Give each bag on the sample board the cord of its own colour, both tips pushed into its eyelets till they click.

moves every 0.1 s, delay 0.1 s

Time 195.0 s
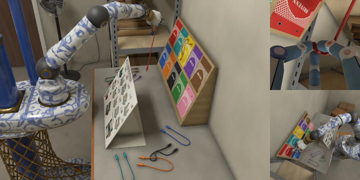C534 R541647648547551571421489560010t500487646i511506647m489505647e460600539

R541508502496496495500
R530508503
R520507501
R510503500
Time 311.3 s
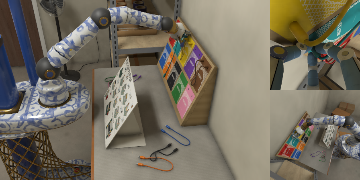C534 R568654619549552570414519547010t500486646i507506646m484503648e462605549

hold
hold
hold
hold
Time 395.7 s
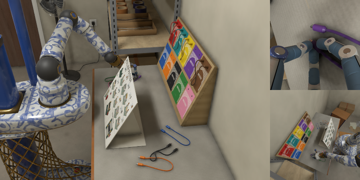C534 R497733637556573538439568459008t500486647i514503648m493502646e412625602

R500500500i510507500m491505499
Rt500499500i510508501m490506500
Ri507507503m496502501
Ri502506504m499500501
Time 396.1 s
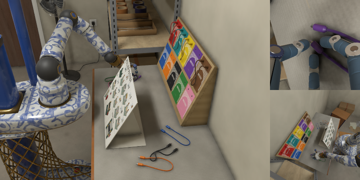C534 R497733637556573538439568459025t500481647i521506646m482508645e412625602

Ri494502503m502499502
Ri488500501m504499502
R501502501500500500500i488500501m502500501
Ri489501500m501501499
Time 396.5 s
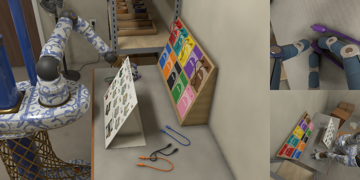C534 R497733637556573538439568459018t500481647i514505648m484506647e411624602

Ri496502500
Ri505504500m498504498
Ri509504500
R498498500i503502501m499501500
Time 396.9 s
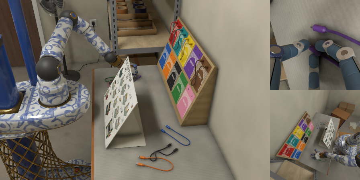C534 R497733637556573538440568459016t500481647i510504648m484507645e411625602

R497495498i498499501m500499502
R495487496t500499500i496499501m500499502
R491478494t500497500i501502499m498501501
R489474492498500503500t500498500i507505498m500502500
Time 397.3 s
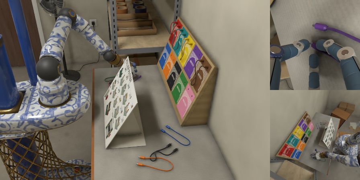C534 R495729636556573538440568459017t500481647i511504649m483507646e410622601

R489475492495499508500t500501500i506505498m501501500
R492484494492498511500m501501500
R497494497491497512500m501500500
R501497500494497509500
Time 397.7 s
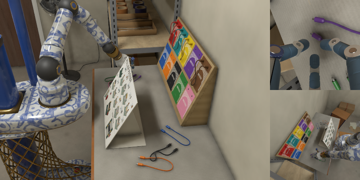C534 R491721633547582533433557452022t500481647i516509647m483509646e416606590

hold
hold
R499500500
hold
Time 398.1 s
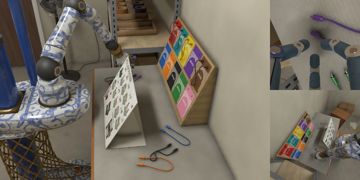C534 R491720633542586531431552449022t500481647i517510647m483509646e427601583

R504509502503496497500
R509520505507490493500
R511524508509487491500
R512522507509487490500
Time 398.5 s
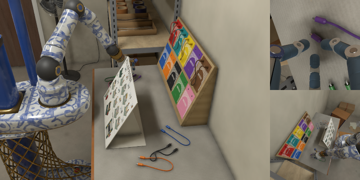C534 R493726635543581540440559446022t500481647i517510647m483509646e424607589

R510518505506491492500
R506514504503496496500
R502508502
R501504500m500501501
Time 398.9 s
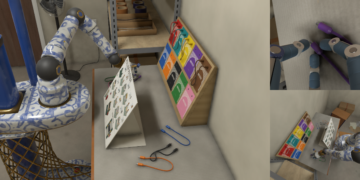C534 R497733637545574551451568445020t500481647i516508646m484508646e422621598

Rm499503501
Ri501503502
Ri501504502m499505502
R500503501500501500500i501505502
R500503501500503500500i502505502m499506502
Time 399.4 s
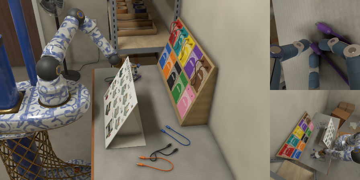C534 R497733637545573551451568445019t500481647i515507646m484507646e422621598

Ri502506502
R501504501m498507502
Ri502507502
hold
Rt500504500i497501501m502501501
Rt500505500i486495496m514494496
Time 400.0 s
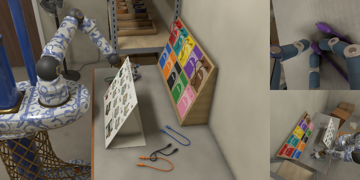C534 R497733637546573550450568447020t500481647i516507646m485507646e421622599

hold
Ri491498498m509497498
Rt500501500i492502499m508501499
hold
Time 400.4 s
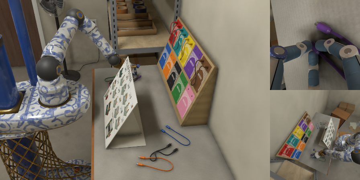C534 R497734637546573550450568447009t500486647i511503646m489503646e421622599

Ri493502498m507502498
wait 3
R500498500
R501494500
R501490500
R500487499i491498497m509498497
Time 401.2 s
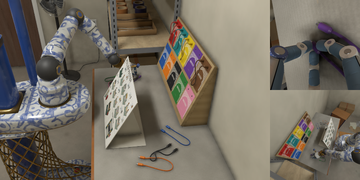C534 R497733638546573550450568447009t500486647i512505647m489505647e421621598

R500486500i489497496m510496496
R500486500i488496496m512496496
hold
R500498500
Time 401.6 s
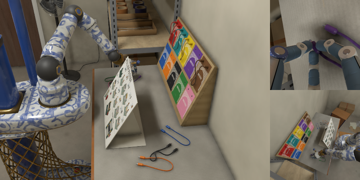C534 R497727638546573550450568447009t500486647i511504647m489503647e420616596

Ri488498495
R500499500
R500496499500501500500
R501482497502502501500
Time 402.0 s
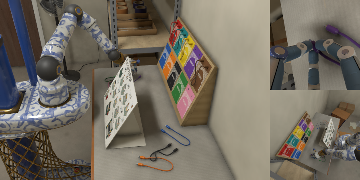C534 R497726638546573550450568447008t500486647i511503648m489503648e420615595

R501465495506503504500
R502451491515508510500
R502442490522511514500
R502438490523510514500
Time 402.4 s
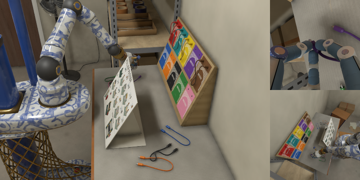C534 R498712635545571555441569459008t500486647i511503648m489503648e423603586

R502437490521508512500
R502437491520505511500
R503437491519504510500
R503437490518502508500
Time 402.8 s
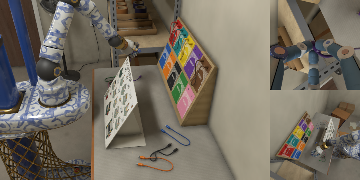C534 R498684632541558570425565490008t500486647i511503648m489503648e426586564

R502438489517501507500
R506443482516502507500
R510451474514504508500
R516468463510506509500
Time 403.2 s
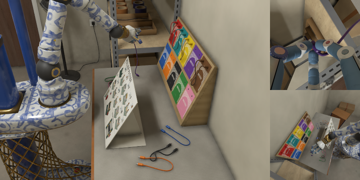C534 R500657626538543582418557509008t500486647i511503648m489503648e421577546

R520484454506508509500
R522494451504509509500
R522497451503510510500
R523498450503510510500
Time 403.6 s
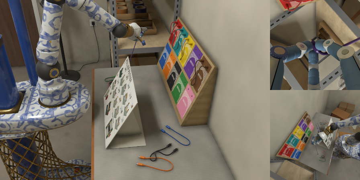C534 R509647607542539582413543524008t500486647i511503648m489503648e419575537

R523499450502510509500
R522499450502510508500
R522498451502510508500
R522498451502510508500
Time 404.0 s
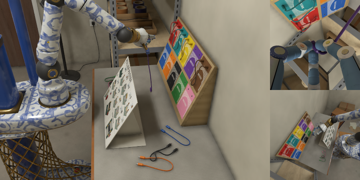C534 R519646584549543576413529540008t500486647i511503648m489503648e421575533

R523498451501509508500
R525499451501509508500e517506502
R528499455501508507500
R537499466501505507500
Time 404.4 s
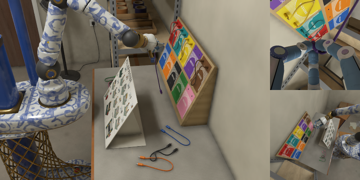C534 R530646562554547570417517552008t500486647i511503648m489503648e427576532

R547501477501502507500
R553504491500499504500
R553505502500498502500
R547506506501499500500
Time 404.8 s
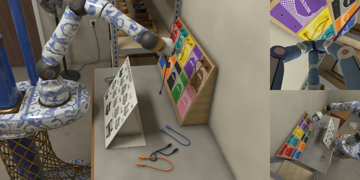C534 R549647551550552569417508555008t500486647i511503648m489503648e446586534

R540507506501500499500
R529506505
R519505503
R509502502
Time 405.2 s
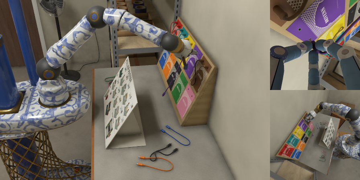C534 R567650553548553570416507553008t500486647i511503648m489503648e461599534

R503500501
hold
hold
hold
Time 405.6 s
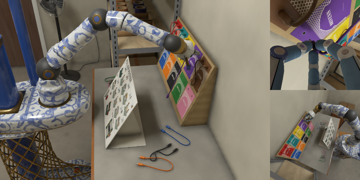C534 R569651554549552570416507554008t500486647i511503648m489503648e463601534

hold
hold
hold
R504501500500499501500
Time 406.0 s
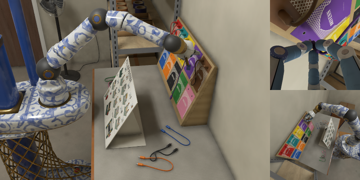C534 R569650554549552570416507554008t500486647i511503648m489503648e463601534

R507502501501498501500
R508503500501498501500
R506502499501498502500
R504501499
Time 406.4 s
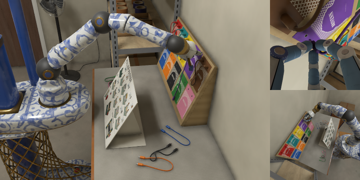C534 R572651554547552571415506552008t500486647i511503648m489503648e466604533

R501501500500500500500
hold
hold
hold
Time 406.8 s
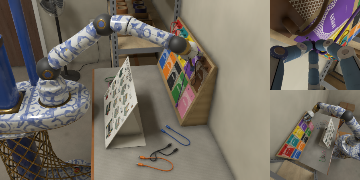C534 R573652554546553572414505551008t500486647i511503648m489503648e467606532

hold
R500499500
hold
hold
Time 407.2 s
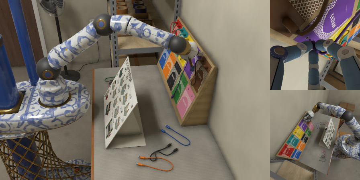C534 R573652554546553572414505551008t500486647i511503648m489503648e467606532

R501500499
R503501499
R504501501
R503501503
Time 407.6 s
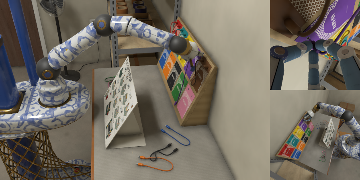C534 R573652554546553572414505551008t500486647i511503648m489503648e468607531

R502501503
R502500502
R502500502
R502500501
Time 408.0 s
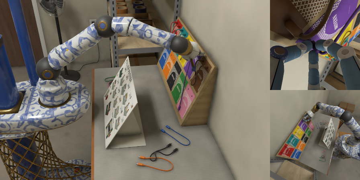C534 R575652555546553572414505551008t500486647i511503648m490503648e468608532

hold
hold
R500500500
hold
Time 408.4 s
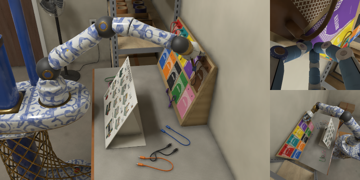C534 R575652555546553572414505551002t500486647i506502646m494502646e469608532

hold
hold
hold
hold
